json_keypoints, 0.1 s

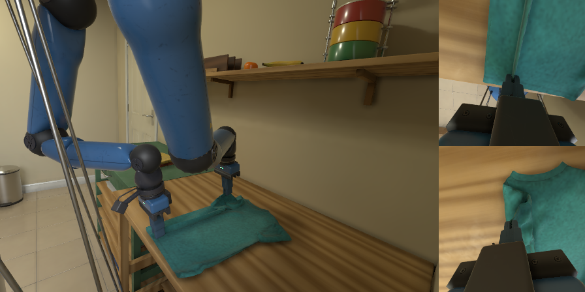R 543 83 63, 18 1 -98, 1 -100 0, 3. L 237 39 27, 17 0 -99, 0 -100 0, 4. Base. Camera 6 -446 397, 65 73 -21, 75 -65 8
{"right": {"points": [522.3, 82.0, 180.8, 543.3, 94.1, 62.7, 543.5, 71.2, 62.6]}, "left": {"points": [216.7, 39.5, 145.0, 237.1, 27.5, 26.8, 237.0, 51.1, 26.7]}, "base": [0.0, 0.0, 0.000]}

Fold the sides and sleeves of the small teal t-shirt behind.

{"right": {"points": [523.4, 67.9, 185.2, 544.1, 84.1, 67.4, 544.2, 59.1, 66.7]}, "left": {"points": [216.6, 39.2, 145.1, 237.0, 26.2, 26.8, 236.9, 52.0, 26.8]}, "base": [-0.1, 0.0, 0.000]}
